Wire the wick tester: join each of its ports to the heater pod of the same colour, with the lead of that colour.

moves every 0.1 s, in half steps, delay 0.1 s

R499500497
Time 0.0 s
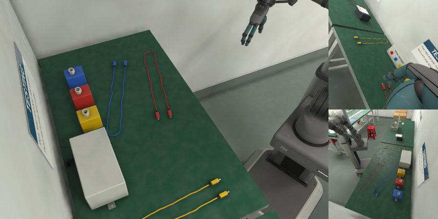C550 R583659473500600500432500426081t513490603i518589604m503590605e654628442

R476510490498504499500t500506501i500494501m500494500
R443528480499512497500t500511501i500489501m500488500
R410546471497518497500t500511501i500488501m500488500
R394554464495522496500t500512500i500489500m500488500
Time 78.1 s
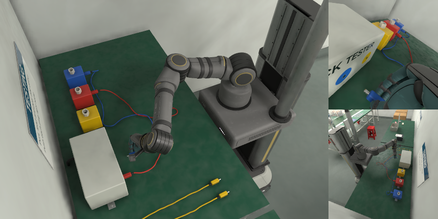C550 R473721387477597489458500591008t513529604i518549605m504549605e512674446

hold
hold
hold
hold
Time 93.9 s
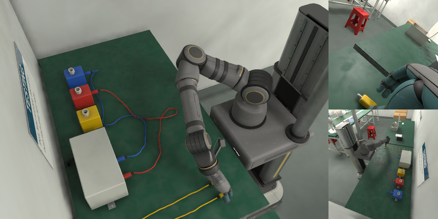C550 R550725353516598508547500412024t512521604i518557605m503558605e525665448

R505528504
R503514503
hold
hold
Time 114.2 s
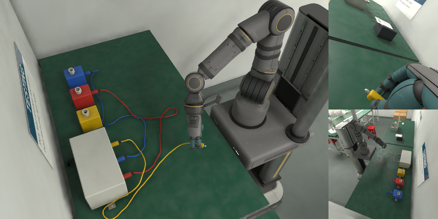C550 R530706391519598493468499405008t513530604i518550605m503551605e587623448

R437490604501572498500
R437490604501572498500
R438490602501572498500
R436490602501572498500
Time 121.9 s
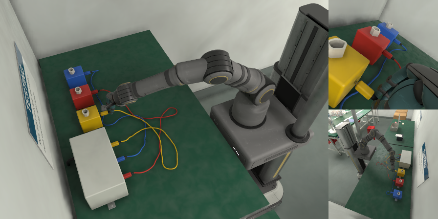C550 R446721438478597490459500591000t512531605i517545606m503542605e541644416

R485500494
R483498489
R479498487
R478498485
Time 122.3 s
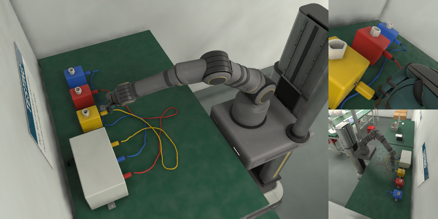C550 R446722438479597491459500591000t510533604i518545606m503542605e540645416

R478500485
R484502487
hold
hold
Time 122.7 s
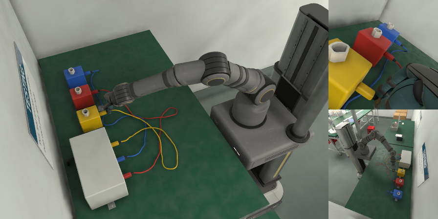C550 R444722438479597491460500592000t510533605i518546606m503542604e539646416

R491498490
R497498492t504517493i499488495m501498499
R498498495t503501498i500502498m501508500
R498498495t502489500i500513500m500515501
R497500497t503487500i500512499m500515501
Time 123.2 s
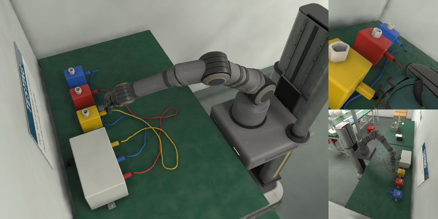C550 R445721437478597490459500591000t510533604i518547606m503544604e540646416

Rt502487500i500511499
Rt501494500i500504499m500504500
Rt500499500i500501500
Ri500499501
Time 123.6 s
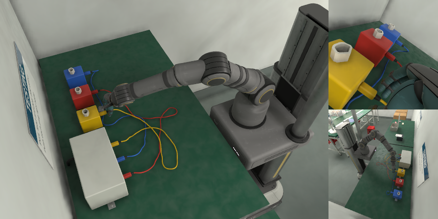C550 R444721437478597490459500591026t513520604i518559605m503558605e540645416

hold
R504490501i500499500
R511474504
R526454506
R545434507
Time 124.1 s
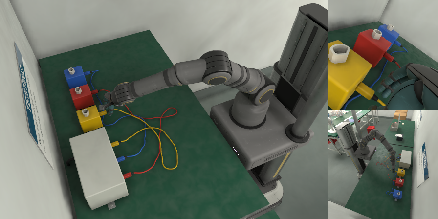C550 R445719437478597490459500591024t513521604i518558605m503558605e541645416

R562424507
R574418508
R579418508
R581420506
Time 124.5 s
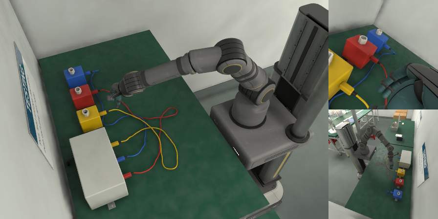C550 R455707438478597490459500591024t513521604i518558605m503558605e550635418

R579422506
R578426505
R561440505
R537464504
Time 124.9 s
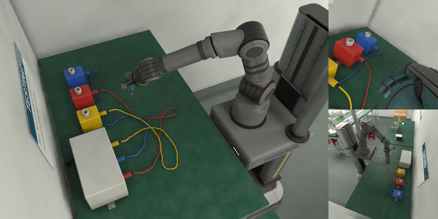C550 R468694439477597490459500591024t513521604i518558605m503558605e565626424

hold
hold
hold
hold
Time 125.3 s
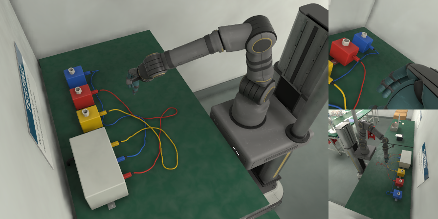C550 R471691439478597490459500591024t513521604i518558605m503558605e570624428

hold
hold
hold
hold
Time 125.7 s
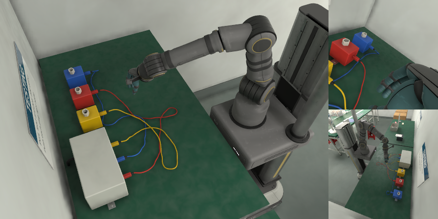C550 R471691439478597490459500591024t513521604i518558605m503558605e570624428

hold
hold
hold
hold
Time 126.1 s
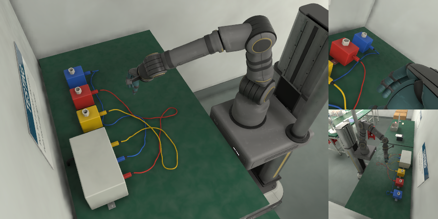C550 R471691439478597490459500591024t513521604i518558605m503558605e570624428

done
